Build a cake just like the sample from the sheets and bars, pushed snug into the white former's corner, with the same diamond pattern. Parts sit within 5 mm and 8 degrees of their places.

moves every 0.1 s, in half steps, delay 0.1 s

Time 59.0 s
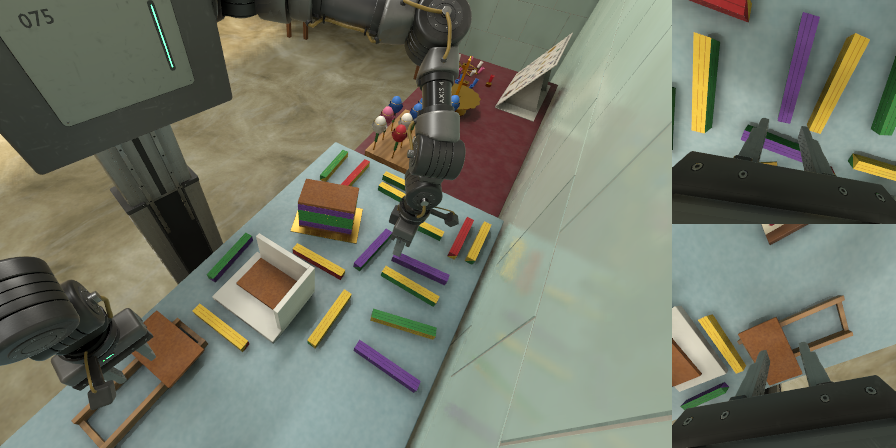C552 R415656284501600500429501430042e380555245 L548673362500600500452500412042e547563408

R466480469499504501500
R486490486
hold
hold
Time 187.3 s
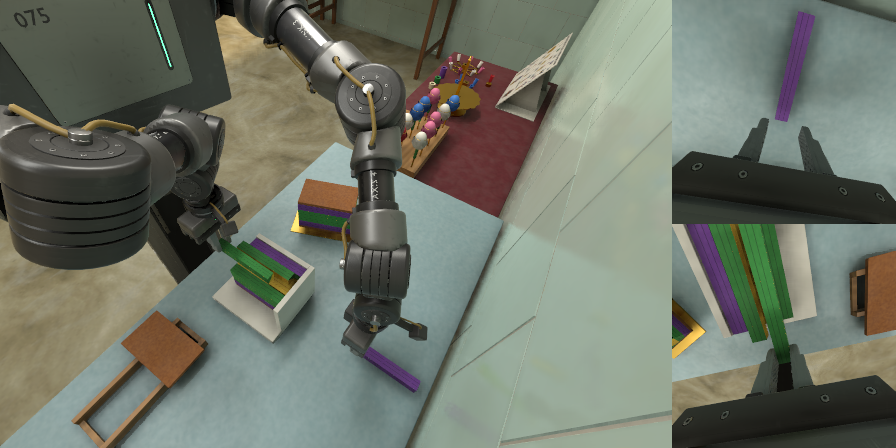C552 R442655349500600500443500418017e445557296 L519672302499600500443499418043e515571355

hold
hold
hold
R500500497
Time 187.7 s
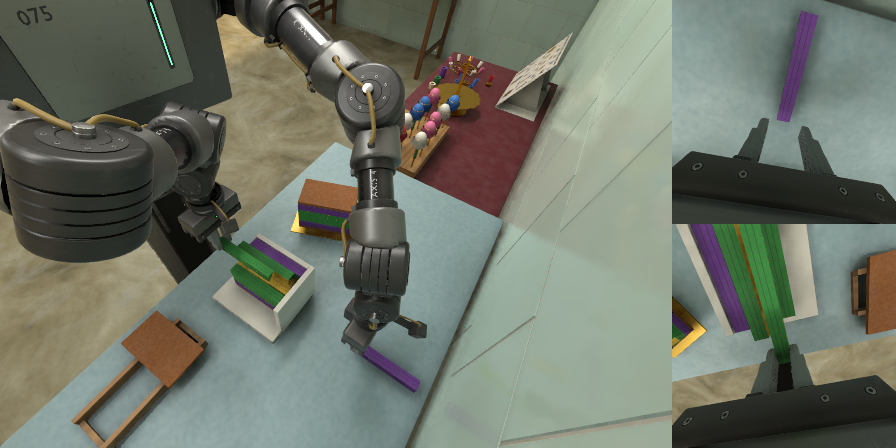C552 R442655349500600499443500418017e445557297 L520673303500600499443499418043e515572356

R500500497 L500500500
hold
hold
R503512503
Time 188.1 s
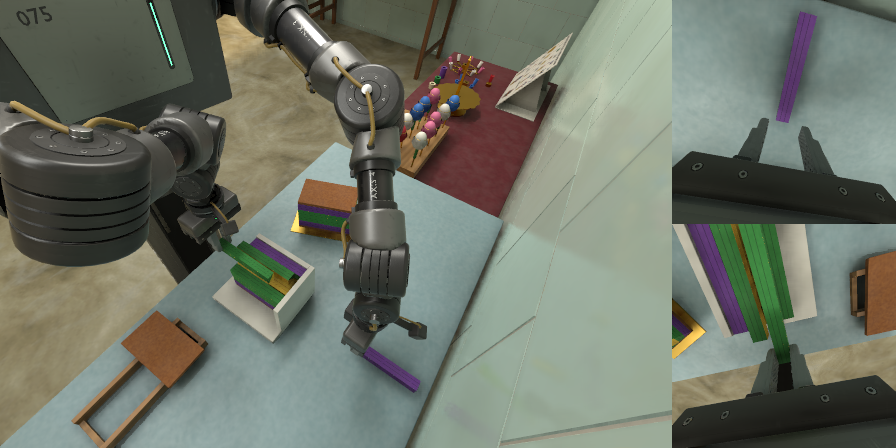C552 R442655349500600499443500418017e445557296 L520673302500600499443499418043e514572355

R507526504
R509530506 L500500500
R507526504500498500500e494538494
R504518504e493536490
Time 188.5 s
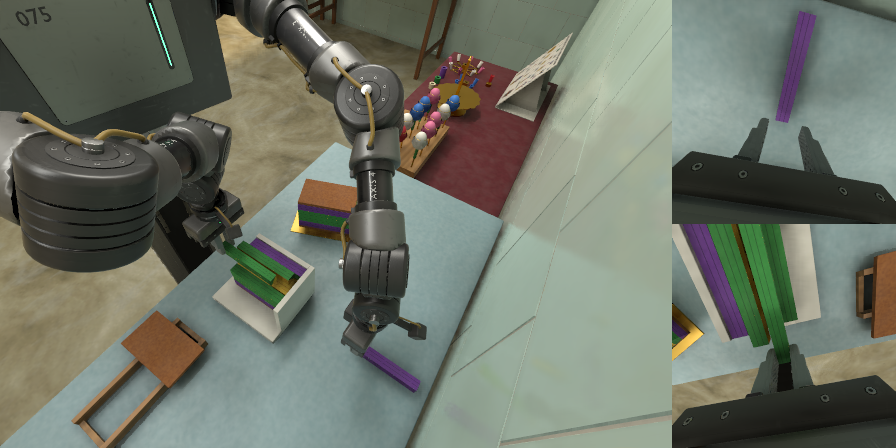C552 R444659349500600500443500418017e445561297 L520673302500600499443500418043e514572355

R506512500e493528493
R511506494
R517502491 L500504500
R520500488 L500526500
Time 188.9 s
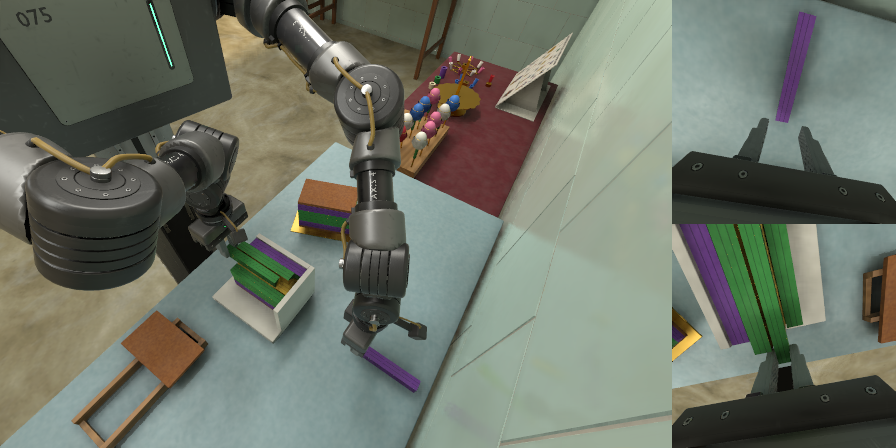C552 R445662349500600500444500417017e443566295 L520673302500600499443500418043e514572355

R520500488 L499548501503500500500
R515500490 L499554501
L499544499
R500498500 L500530500
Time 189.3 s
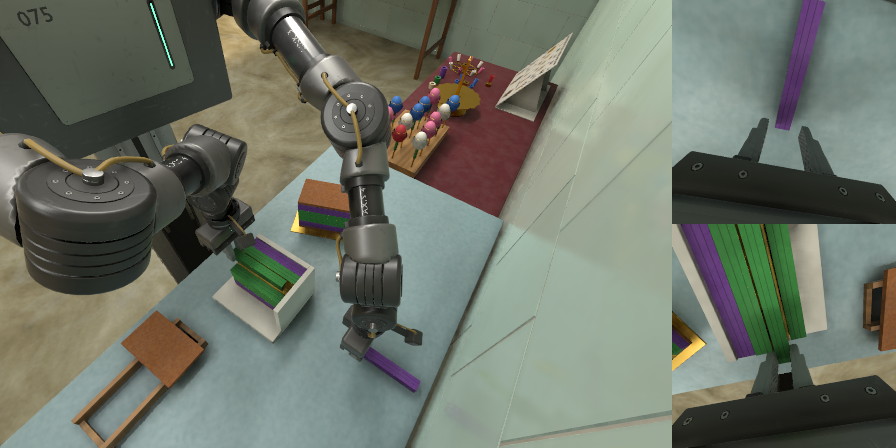C552 R449662347500600500444500417017e443566294 L520681302500600501443500418043e509578353

R497500503500502500514 L500518500499500499473
hold
hold
L500500500
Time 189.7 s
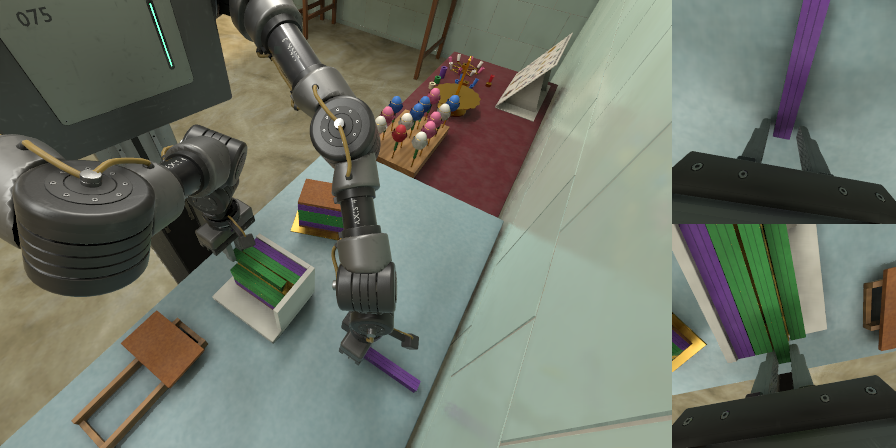C552 R449662347500600500443500418021e443566294 L519685302500600500443500418030e506582353

L500500500
hold
R499498501 L500496500
R496490504 L500478500
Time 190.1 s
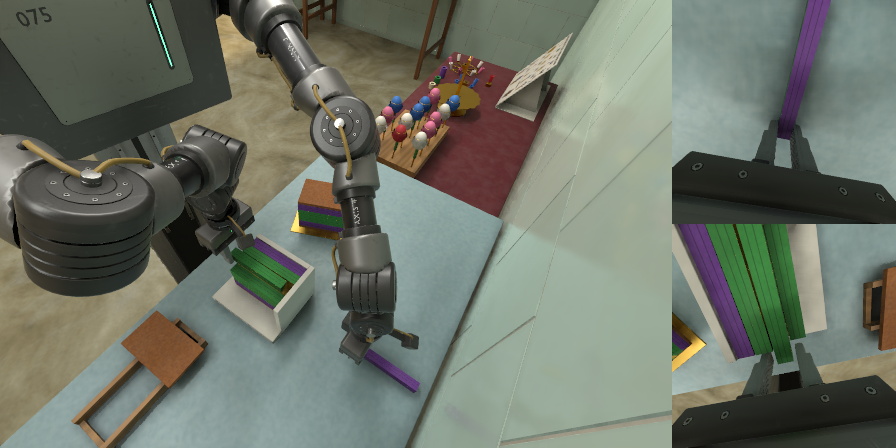C552 R449662347500600500443500418031e443566294 L519685302500600500443500418018e506582353

R490480504 L500452500
R486466500 L494418503
R483456486 L487390507
R467456451 L469380515e554406527
